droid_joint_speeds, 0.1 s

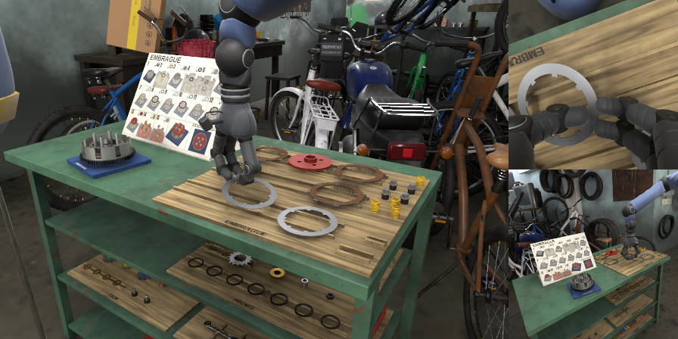R joints 85 49 -112 118 -69 -15 108, 604 -267 53, 1 0 -100, 67 75 1, 5, tips 0 -16 159, 15 11 159, -15 12 159. Torso joints 790. Base. Camera -171 -511 403, 90 24 -37, 25 -97 0

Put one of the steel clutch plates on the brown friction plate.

[0.00, -0.01, 0.00, 0.00, -0.01, 0.00, 0.01, 1.00, 0.000, 0.000, 0.000, 0.000, 0.000, 0.000, 0.000, 0.000, 0.000, 0.000, 0.000, 0.000, 0.00]
